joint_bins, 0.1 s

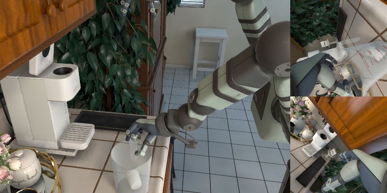R joints 155 -8 40 44 73 -57 -42, 535 -72 474, 0 0 -100, 100 0 0, 81, tips 13 -10 103, 18 89 104, 3 90 105, -11 90 102. L joints 155 28 12 135 9 33 -87, 506 219 165, 60 43 -67, -58 82 0, 36, tips 12 -6 94, 12 -73 94, 5 -36 61, -8 -33 54. Torso joints 793. Camera 367 820 678, 14 -86 -49, -99 -16 0

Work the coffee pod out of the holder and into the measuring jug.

128 128 128 128 128 128 128 255 128 128 128 128 128 128 128 128 128 128 128 128 128 128 128 128 128 128 128 113 128 128 128 128 128 128 128 128 128 128 128 128 128
